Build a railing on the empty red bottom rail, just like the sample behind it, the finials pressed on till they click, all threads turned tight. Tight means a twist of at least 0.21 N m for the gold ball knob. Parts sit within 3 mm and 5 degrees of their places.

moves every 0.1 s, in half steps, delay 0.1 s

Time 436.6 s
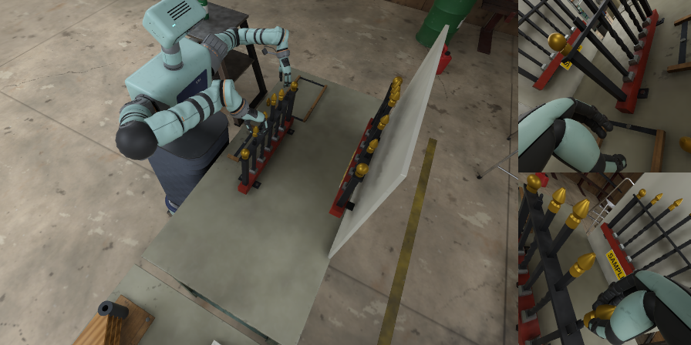C557 R502678409500600500600500503009t513528604i520549605m504550605e431624351 L537717523500600500455500589032t513483604i520438605m505438605e473697585

hold
hold
R496498497
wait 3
R496502500496500493500
R492506502492500486500
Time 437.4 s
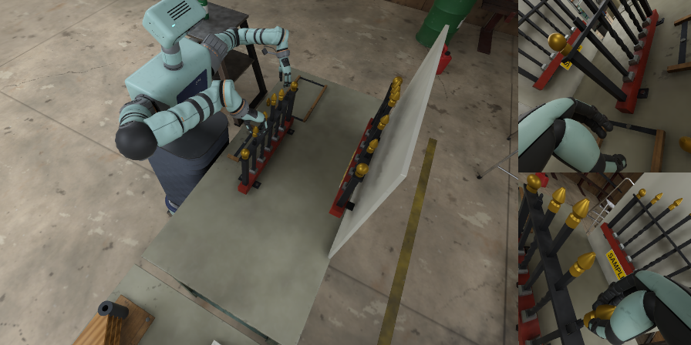C557 R502678409501600500600499503009t513528604i520549605m504550605e431624350 L537717524500600500455500589032t513483604i520438605m505438605e473697585

R492508502495500487500
R494508501
R496508500499500498500
R497508499
hold
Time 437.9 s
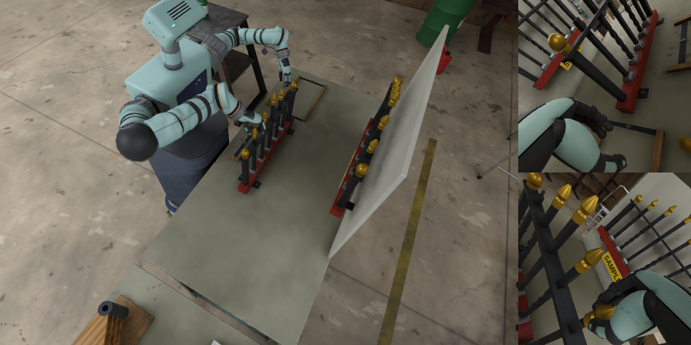C557 R501681409508600496600492503009t513528604i520549605m504550605e431625350 L537717524500600500455500589032t513483604i520438605m505438605e473697585

hold
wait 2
R497502499
R497510499
R497514499
R495516498
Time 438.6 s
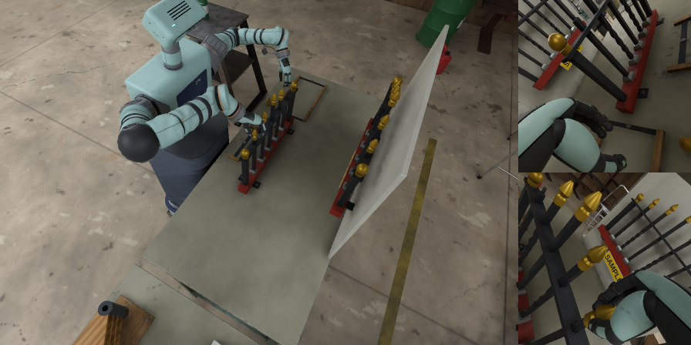C557 R502683409508600496600492503009t513528604i520549605m504550605e432626350 L537717524500600500455500589032t513483604i520438605m505438605e473697585

R495516498
R496516497
R498512496t502516494m500492496
R498510496
R498502496
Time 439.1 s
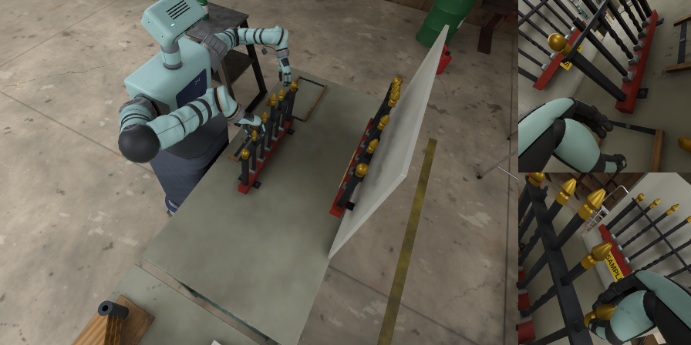C557 R501684409509600496600491503008t513528603i520548605m504550605e433626350 L536717524500600500455500589032t513483604i520438605m505438605e473697585

R498496496
R496494497
hold
R496496500
hold
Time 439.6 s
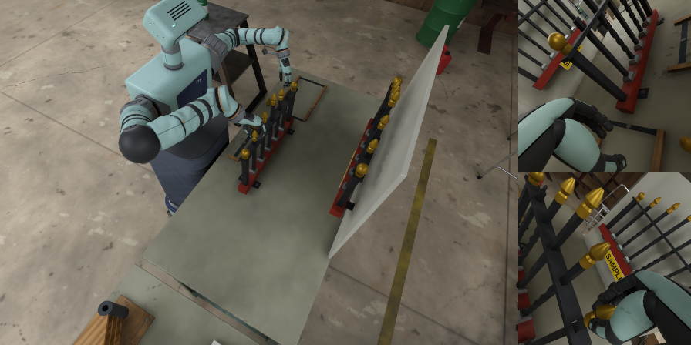C557 R502684409508600496600492503008t513529603i520548605m504550605e432626350 L537717523500600500455500589032t513483604i520438605m505438605e473697585

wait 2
Rt501508498i499496499m500495498
Rt500499500i500499500m500499500
Ri500501500m500501500
Rt500499500i500502500m500502500
Rt500499500i500502500m500503500
Rt500498500i500503500m500503500
Rt500490500i500511500m500509500
Rt500491501i500510500m501508500
